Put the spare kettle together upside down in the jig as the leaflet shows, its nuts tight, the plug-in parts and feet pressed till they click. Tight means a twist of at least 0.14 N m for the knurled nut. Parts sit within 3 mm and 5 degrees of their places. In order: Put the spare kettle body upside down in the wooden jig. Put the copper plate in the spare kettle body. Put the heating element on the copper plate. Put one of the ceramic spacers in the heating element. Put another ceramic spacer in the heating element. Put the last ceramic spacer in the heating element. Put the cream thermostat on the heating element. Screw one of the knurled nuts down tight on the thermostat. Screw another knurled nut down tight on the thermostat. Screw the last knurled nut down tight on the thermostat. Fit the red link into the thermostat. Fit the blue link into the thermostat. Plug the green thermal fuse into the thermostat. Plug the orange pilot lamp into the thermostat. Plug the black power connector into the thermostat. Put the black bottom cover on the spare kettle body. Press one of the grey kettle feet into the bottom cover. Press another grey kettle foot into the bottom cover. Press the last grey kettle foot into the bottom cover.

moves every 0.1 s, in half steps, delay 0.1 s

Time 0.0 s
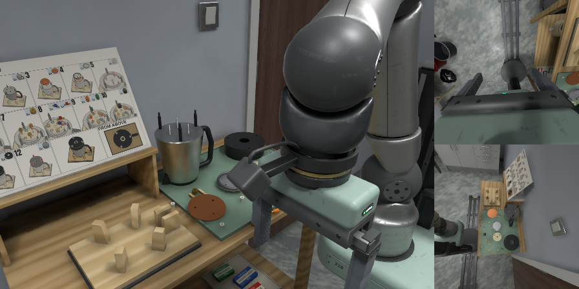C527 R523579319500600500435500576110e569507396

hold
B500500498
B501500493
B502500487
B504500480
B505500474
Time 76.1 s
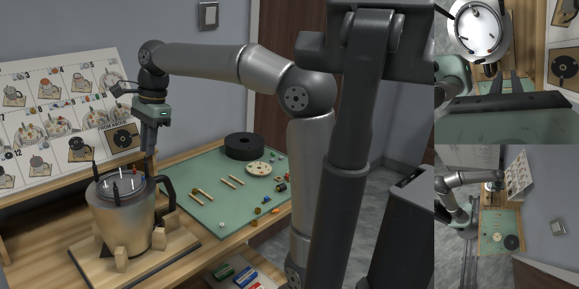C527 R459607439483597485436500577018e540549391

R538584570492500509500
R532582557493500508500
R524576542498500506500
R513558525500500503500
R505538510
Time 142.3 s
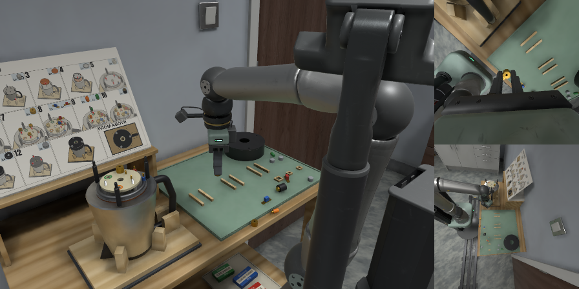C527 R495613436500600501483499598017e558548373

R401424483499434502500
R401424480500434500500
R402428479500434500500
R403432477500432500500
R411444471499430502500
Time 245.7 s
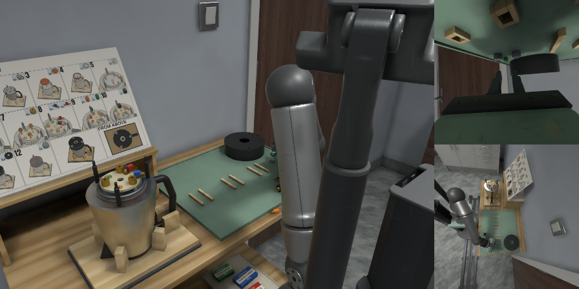C527 R555645522473550582405500469022e538556415

R498508509
R494518519500498500500
R491530526
R491536526
R493532518
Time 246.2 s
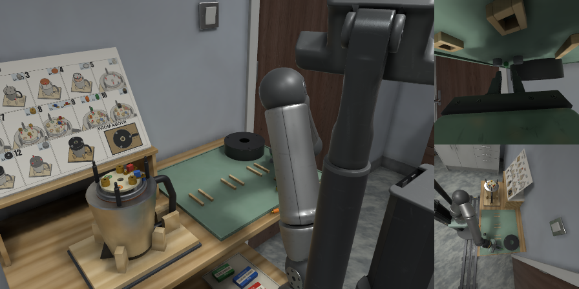C527 R553651527472550582405500468022e534560423

R499522507
R502510501
hold
hold
hold
R500500500498500499478
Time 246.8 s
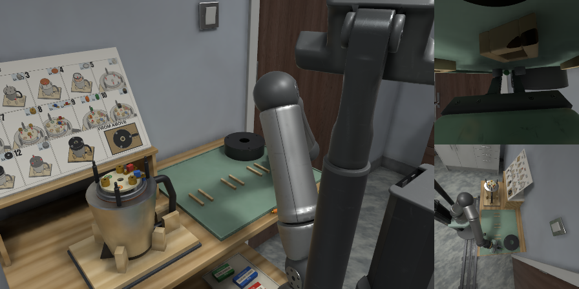C527 R553654528472550582405500468022e533562426

hold
hold
hold
R500498500
R500484500
R495466496500496500500
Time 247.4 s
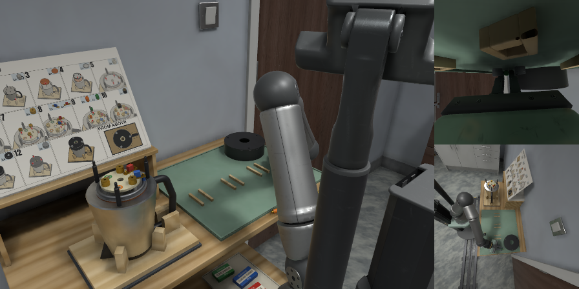C527 R553652528472550582405500468011e533561424

R480442483494486498500
R461426466487476494500
R438434444479462490500e528464421
R418454429473448485500
R411464420470442479500
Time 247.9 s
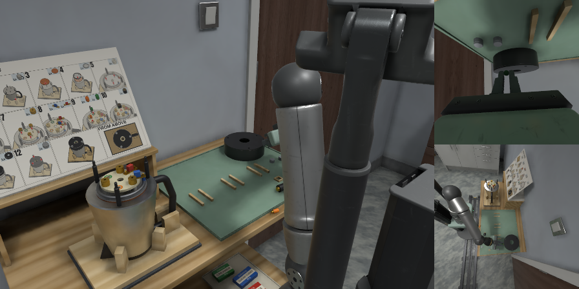C527 R540636516455564563419501442011e541552406

R409462416471440475500
R406462416475438473500
R406464416478438470500
R407464415481440467500
R407462415485440466500
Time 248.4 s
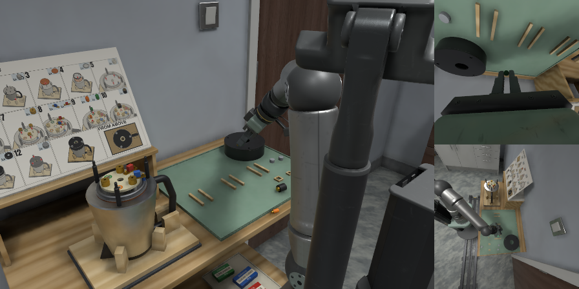C527 R515626493453586519463501407011e544549395

R406462416490440465500
R406464416493440465500
R409464416498440466500
R410464417502442467500
R413464417505444467500
